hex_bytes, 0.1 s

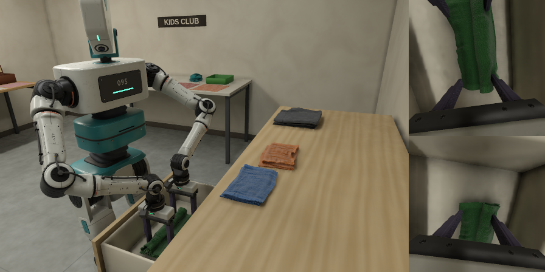R -194 774 871, 0 100 0, -90 0 43, 86. L -113 774 1040, 1 100 0, -91 1 42, 86. Base. Camera 1436, -1 36 93, 100 3 0

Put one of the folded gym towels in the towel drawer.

7F68258027C780480060380382F7F57AB806800608800800800
